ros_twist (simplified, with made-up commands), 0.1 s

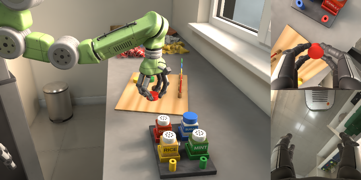R 383 -68 137, 0 0 -100, 0 100 0, 126, tips 18 -74 147, 18 74 147, -18 74 147, -18 -74 147. L 325 508 103, -1 0 -100, -17 -99 0, 22, tips 20 18 145, 18 -20 146, -18 -22 146, -18 20 146. Base. Camera 869 -15 508, -69 56 -46, 64 77 -2

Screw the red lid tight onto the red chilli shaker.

right_twist: {linear: {x: 0.000, y: 0.000, z: 0.000}, angular: {x: 0.00, y: 0.00, z: 0.00}}
right_gripper: {position: 0.126}
right_thumb: {thumb_x: 0.000, thumb_y: 0.000, thumb_z: 0.000}
right_index: {index_x: 0.000, index_y: 0.000, index_z: 0.000}
right_middle: {middle_x: 0.000, middle_y: 0.000, middle_z: 0.000}
right_ring: {ring_x: 0.000, ring_y: 0.000, ring_z: 0.000}
left_twist: {linear: {x: 0.141, y: -0.078, z: 0.046}, angular: {x: 0.00, y: -0.03, z: 1.68}}
left_gripper: {position: 0.007}
left_thumb: {thumb_x: 0.000, thumb_y: 0.000, thumb_z: 0.000}
left_index: {index_x: 0.000, index_y: 0.000, index_z: 0.000}
left_middle: {middle_x: 0.000, middle_y: 0.000, middle_z: 0.000}
left_ring: {ring_x: 0.000, ring_y: 0.000, ring_z: 0.000}
cmd_vel: {linear: {x: 0.000, y: 0.000}, angular: {z: 0.00}}
